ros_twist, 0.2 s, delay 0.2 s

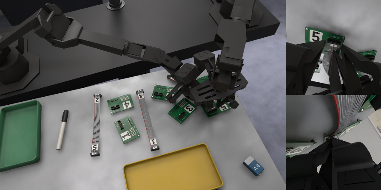R 448 154 20, 70 50 -51, -42 87 27, 0. L 468 164 30, -4 0 -100, 8 -100 0, 32. Camera 762 -80 630, -55 8 -83, 27 96 -9

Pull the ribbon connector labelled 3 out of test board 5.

right_twist: {linear: {x: 0.000, y: 0.000, z: 0.000}, angular: {x: 0.00, y: 0.00, z: 0.00}}
right_gripper: {position: 0.000}
left_twist: {linear: {x: 0.003, y: -0.002, z: 0.010}, angular: {x: 0.00, y: 0.00, z: 0.00}}
left_gripper: {position: 0.032}
